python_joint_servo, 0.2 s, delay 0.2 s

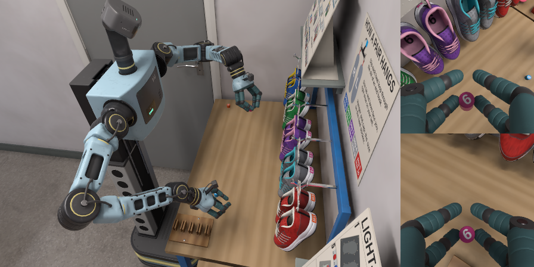R joints 36 85 -77 130 20 -25 141, 423 -234 913, 61 35 -71, 50 -86 0, 9, tips 19 -14 130, 19 12 129, -19 16 130, -19 -16 131. L joints 52 56 -45 125 69 -74 103, 487 126 1097, 44 -42 -79, -71 -70 -2, 10, tips 18 14 130, 19 -12 129, -19 -17 131, -19 16 131. Torso joints 770. Base. Camera 587 -817 1835, -25 69 -67, 96 24 -12
right.servo_j([0.635, 1.484, -1.343, 2.269, 0.347, -0.443, 2.466])
right.gripper.move(0.009)
right.move_thumb(0.019, -0.014, 0.130)
right.move_index(0.019, 0.012, 0.129)
right.move_middle(-0.019, 0.016, 0.130)
right.move_ring(-0.019, -0.016, 0.131)
left.servo_j([0.900, 0.972, -0.783, 2.187, 1.209, -1.298, 1.794])
left.gripper.move(0.010)
left.move_thumb(0.018, 0.014, 0.130)
left.move_index(0.019, -0.012, 0.129)
left.move_middle(-0.019, -0.017, 0.131)
left.move_ring(-0.019, 0.016, 0.131)
torso.move(0.770)
base.move(0.000, 0.000, 0.000)

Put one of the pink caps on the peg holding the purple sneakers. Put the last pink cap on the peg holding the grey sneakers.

right.servo_j([0.634, 1.485, -1.344, 2.269, 0.346, -0.441, 2.467])
right.move_index(0.019, 0.011, 0.129)
right.move_middle(-0.019, 0.012, 0.129)
right.move_ring(-0.019, -0.012, 0.129)
left.servo_j([1.126, 0.683, -0.892, 2.040, 0.752, -1.513, 2.321])
left.move_middle(-0.019, -0.013, 0.129)
left.move_ring(-0.019, 0.013, 0.130)
